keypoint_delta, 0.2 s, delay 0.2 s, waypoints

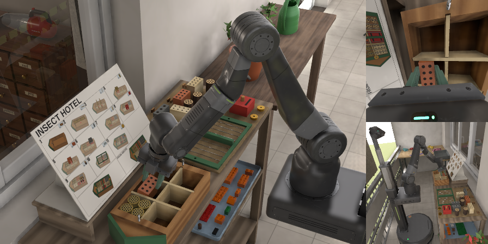R -100 1067 1190, -21 97 11, 87 24 -44, 37. Base. Camera 1995, 0 58 82, 100 0 0

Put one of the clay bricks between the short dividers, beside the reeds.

R499510499506501499497499503 B500499500
